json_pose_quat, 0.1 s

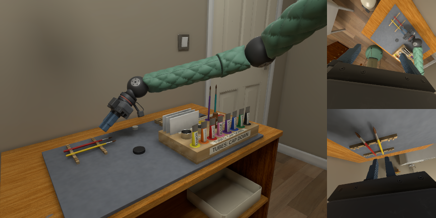R 877 -256 95, 34 70 -64, -90 44 1, 20. L 841 -36 624, 0 0 -100, 0 -100 0, 110. Camera 327 302 403, 44 -84 -31, -89 -45 -3
{"right": {"position": [0.877, -0.256, 0.095], "rotation": [0.360, -0.475, 0.770, 0.230], "gripper": 0.020}, "left": {"position": [0.841, -0.036, 0.624], "rotation": [0.001, -1.000, 0.000, 0.001], "gripper": 0.110}}

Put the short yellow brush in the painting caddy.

{"right": {"position": [0.880, -0.253, 0.078], "rotation": [0.372, -0.471, 0.766, 0.232]}, "left": {"position": [0.840, -0.036, 0.624]}}
